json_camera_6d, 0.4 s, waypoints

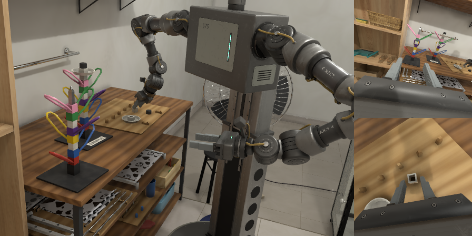R -225 -69 2003, -52 59 62, 62 -23 75, 37. L 60 69 1075, -94 -11 31, 33 -30 89, 54. Base. Camera 703, 8 -93 -35
{"right": {"position": [-0.225, -0.069, 2.003], "rotation": [-0.584, -0.772, 0.251, 0.624, -0.230, 0.747], "gripper": 0.037}, "left": {"position": [0.060, 0.069, 1.075], "rotation": [0.002, -0.946, -0.323, 0.332, -0.304, 0.893], "gripper": 0.054}, "base": [0.000, 0.000, 0.000]}

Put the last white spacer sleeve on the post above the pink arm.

{"right": {"position": [-0.236, -0.057, 2.014], "rotation": [-0.580, -0.772, 0.258, 0.635, -0.231, 0.737], "gripper": 0.037}, "left": {"position": [0.060, 0.069, 1.075], "rotation": [0.002, -0.946, -0.323, 0.332, -0.304, 0.893], "gripper": 0.054}, "base": [0.000, 0.000, 0.000]}
